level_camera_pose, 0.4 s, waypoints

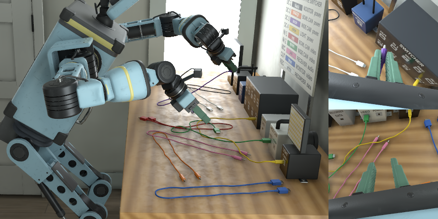R 147 525 1452, 69 71 16, 22 0 -98, 30. L 296 485 1933, 58 71 40, 59 -2 -81, 11. Base. Camera 679, 1 33 94, 100 -4 0
R537631613569571516522500402030 L574621733558571540559498419011 B500500500

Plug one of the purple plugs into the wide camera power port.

L574621733558571540558499419000 B505484411
